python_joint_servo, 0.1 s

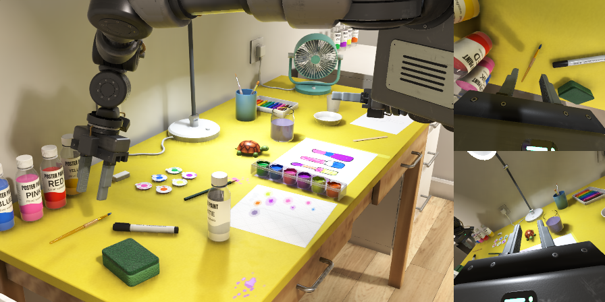R joints 35 49 -93 111 49 -16 -121, 537 -192 168, 89 46 -7, 42 -86 -29, 33. L joints 84 32 -122 62 -70 -1 -122, 570 457 75, -8 30 -95, -92 -40 -5, 44. Torso joints 771. Camera -398 806 591, 75 -53 -40, -57 -82 1
right.servo_j([0.608, 0.850, -1.626, 1.935, 0.854, -0.276, -2.120])
right.gripper.move(0.033)
left.servo_j([1.473, 0.555, -2.136, 1.082, -1.216, -0.011, -2.133])
left.gripper.move(0.044)
torso.move(0.771)

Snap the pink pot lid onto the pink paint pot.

left.servo_j([1.456, 0.547, -2.084, 1.062, -1.222, -0.019, -1.983])
